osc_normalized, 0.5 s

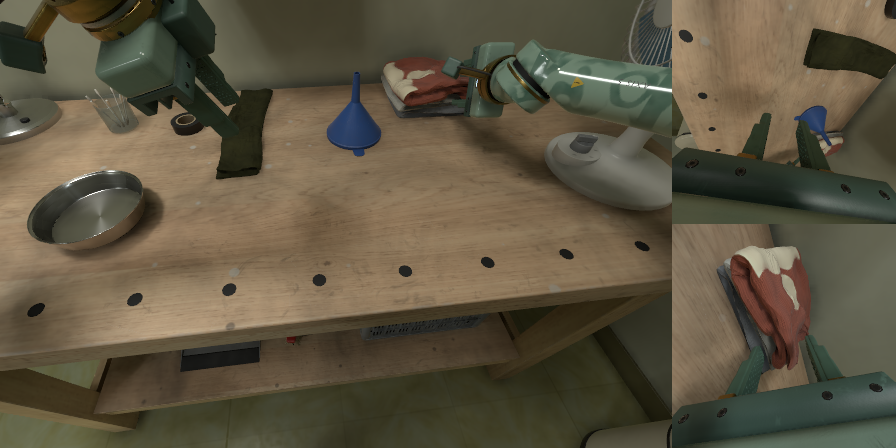R 796 -251 963, 89 8 -45, 45 1 89, 54. L 512 124 1065, 38 -26 -89, 92 10 37, 34. Base. Head 0 50. Camera 203 0 1237, 64 0 -77, 0 -100 0

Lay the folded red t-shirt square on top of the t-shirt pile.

[0.013, 0.004, -0.025, -0.049, -0.008, 0.030, 0.02, 0.000, 0.000, 0.000, 0.000, 0.000, 0.000, 0.39, 0.000, 0.000, 0.000, 0.000, 0.000]
